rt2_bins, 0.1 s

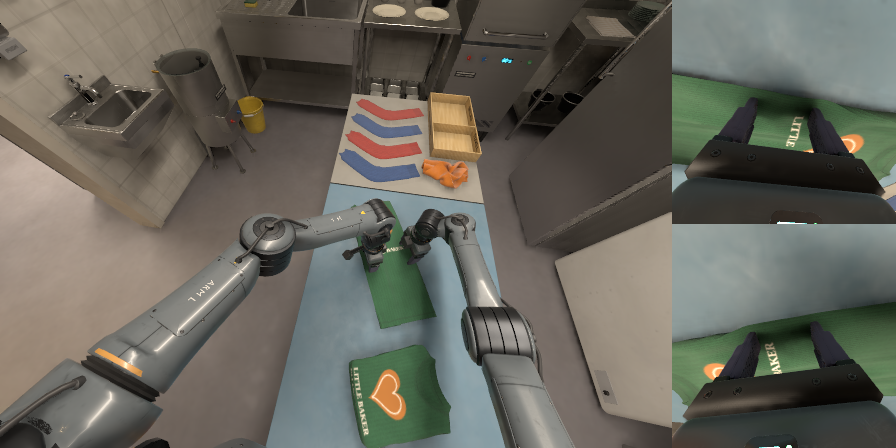R 617 -139 16, -2 5 -100, -87 -49 0, 72. L 545 -9 20, 3 -4 -100, 87 48 0, 71. Base. Head 17 60. Camera 224 20 797, 48 15 -87, 30 -95 0

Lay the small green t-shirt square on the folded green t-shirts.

0 128 128 128 128 128 128 60 128 128 127 128 128 128 61 128 128 128 128 128
